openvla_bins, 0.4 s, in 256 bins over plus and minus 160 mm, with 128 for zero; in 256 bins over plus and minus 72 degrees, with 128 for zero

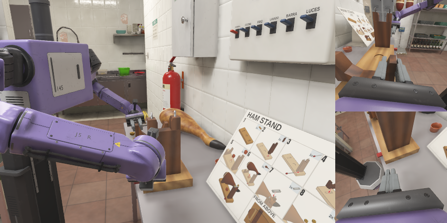R -52 192 640, 0 46 89, 100 -1 1, 3. L -148 77 1087, 24 37 -90, -97 18 -18, 26. Base. Camera 469, -1 -97 -25

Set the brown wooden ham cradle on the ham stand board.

128 128 128 128 128 128 17 128 129 129 128 128 128 47 128 128 128
